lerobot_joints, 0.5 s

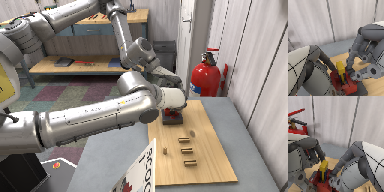R joints 88 1 -70 37 -88 36 -153, 687 341 85, -16 49 -86, 87 47 11, 0, tips 17 38 134, 18 61 135, 7 49 68, -12 46 60. L joints 91 87 -116 118 34 -36 126, 666 377 67, 22 -36 -91, -86 -52 0, 30, tips 13 -19 134, 16 -80 135, 7 -48 68, -11 -47 60. Torso joints 649. Camera 866 -167 507, -42 70 -58, 88 48 -4
{"right_j1.pos": 87.7, "right_j2.pos": 1.1, "right_j3.pos": -70.1, "right_j4.pos": 37.4, "right_j5.pos": -87.6, "right_j6.pos": 35.7, "right_j7.pos": -152.7, "right_grip.pos": 0, "right_thumb_x.pos": 16.6, "right_thumb_y.pos": 38.4, "right_thumb_z.pos": 133.8, "right_index_x.pos": 18.2, "right_index_y.pos": 61.0, "right_index_z.pos": 135.4, "right_middle_x.pos": 6.9, "right_middle_y.pos": 48.8, "right_middle_z.pos": 67.5, "right_ring_x.pos": -11.6, "right_ring_y.pos": 46.2, "right_ring_z.pos": 60.5, "left_j1.pos": 91.1, "left_j2.pos": 86.6, "left_j3.pos": -116.0, "left_j4.pos": 117.8, "left_j5.pos": 34.0, "left_j6.pos": -36.5, "left_j7.pos": 126.0, "left_grip.pos": 29, "left_thumb_x.pos": 13.3, "left_thumb_y.pos": -18.5, "left_thumb_z.pos": 133.7, "left_index_x.pos": 16.3, "left_index_y.pos": -80.5, "left_index_z.pos": 135.3, "left_middle_x.pos": 6.9, "left_middle_y.pos": -48.5, "left_middle_z.pos": 67.6, "left_ring_x.pos": -11.1, "left_ring_y.pos": -47.0, "left_ring_z.pos": 60.3, "t1.pos": 648.9}

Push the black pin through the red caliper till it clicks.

{"right_j1.pos": 87.6, "right_j2.pos": 0.8, "right_j3.pos": -70.2, "right_j4.pos": 37.6, "right_j5.pos": -87.7, "right_j6.pos": 35.4, "right_j7.pos": -152.4, "right_grip.pos": 1, "right_thumb_x.pos": 16.6, "right_thumb_y.pos": 37.3, "right_thumb_z.pos": 133.6, "right_index_x.pos": 18.1, "right_index_y.pos": 62.1, "right_index_z.pos": 135.4, "right_middle_x.pos": 6.9, "right_middle_y.pos": 48.0, "right_middle_z.pos": 67.6, "right_ring_x.pos": -11.6, "right_ring_y.pos": 46.2, "right_ring_z.pos": 60.5, "left_j1.pos": 91.1, "left_j2.pos": 86.4, "left_j3.pos": -115.8, "left_j4.pos": 117.8, "left_j5.pos": 33.8, "left_j6.pos": -36.2, "left_j7.pos": 126.1, "left_grip.pos": 30, "left_thumb_x.pos": 13.3, "left_thumb_y.pos": -17.4, "left_thumb_z.pos": 133.7, "left_index_x.pos": 16.2, "left_index_y.pos": -81.6, "left_index_z.pos": 135.3, "left_middle_x.pos": 6.9, "left_middle_y.pos": -48.5, "left_middle_z.pos": 67.5, "left_ring_x.pos": -11.1, "left_ring_y.pos": -47.1, "left_ring_z.pos": 60.4, "t1.pos": 648.8}
